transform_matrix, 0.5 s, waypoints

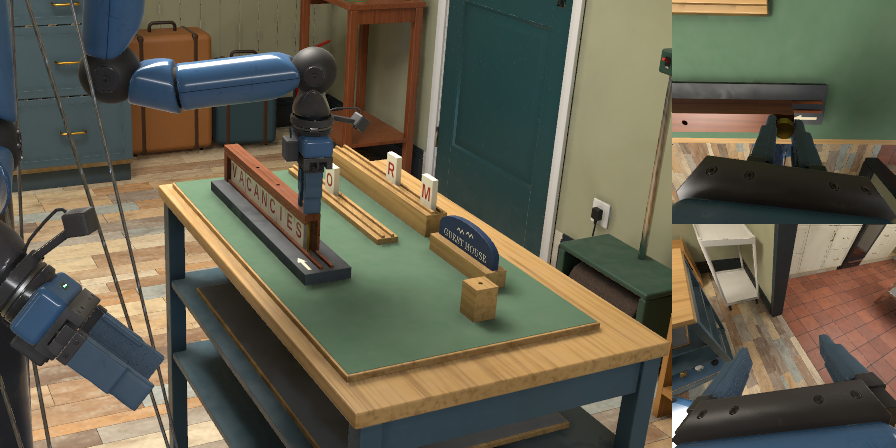R 402 -439 223, 80 12 -58, 34 -90 28, 94. L 333 303 124, 0 0 -100, 53 -85 0, 24. Base. Camera 793 -1176 720, -25 89 -38, 96 29 4
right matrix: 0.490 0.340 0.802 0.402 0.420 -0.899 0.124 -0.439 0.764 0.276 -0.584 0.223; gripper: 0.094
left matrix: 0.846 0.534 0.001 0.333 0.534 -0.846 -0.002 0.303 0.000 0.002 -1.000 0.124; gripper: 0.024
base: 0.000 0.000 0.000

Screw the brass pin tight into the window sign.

right matrix: 0.490 0.340 0.803 0.402 0.421 -0.899 0.124 -0.439 0.764 0.277 -0.583 0.223
left matrix: 0.844 0.536 0.001 0.332 0.536 -0.844 -0.002 0.305 0.000 0.003 -1.000 0.125; gripper: 0.034
